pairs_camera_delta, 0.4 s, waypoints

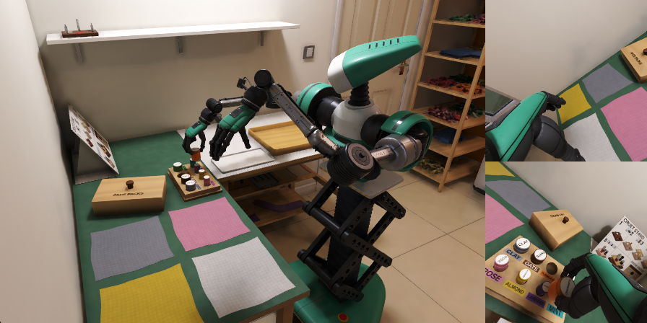R -214 -49 1541, 0 88 47, -90 21 -37, 34, tips 14 22 124, 24 70 125, 6 73 125, -10 43 56, -22 42 51. L -35 -36 1006, 0 89 46, 86 -24 45, 96, tips 15 12 123, 21 -106 124, 4 -106 125, -13 -107 122, -28 -104 102. Base. Camera 815, 0 -88 -47

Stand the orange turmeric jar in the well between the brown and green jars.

R: position x=-50 y=+19 z=-32 rotation rx=-0.6 ry=+0.2 rz=+0.6 grip=-14 thumb thumb_x=+1 thumb_y=+17 thumb_z=-4 index index_x=-1 index_y=-8 index_z=-2 middle middle_x=+0 middle_y=-10 middle_z=-3 ring ring_x=+0 ring_y=+0 ring_z=+0 little little_x=+1 little_y=+0 little_z=+1 | L: position x=+0 y=+0 z=+0 | base forward=+0 left=+0 turn_left=+0.0
